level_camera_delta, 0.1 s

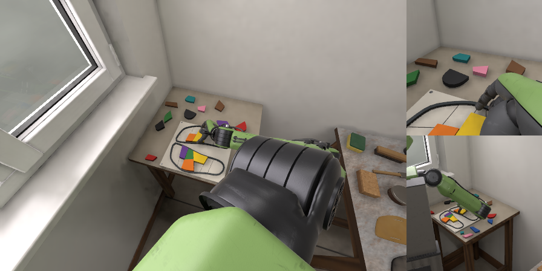R -13 654 458, -52 85 10, 20 0 98, 53, tips 15 1 124, 15 93 125, 7 43 74, -10 40 66. Base. Head -49 56. Camera 691, 0 82 57, 100 0 0

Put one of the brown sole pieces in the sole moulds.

R507482515502507495501t500499500i500500500m500500500r500500500 B500500500
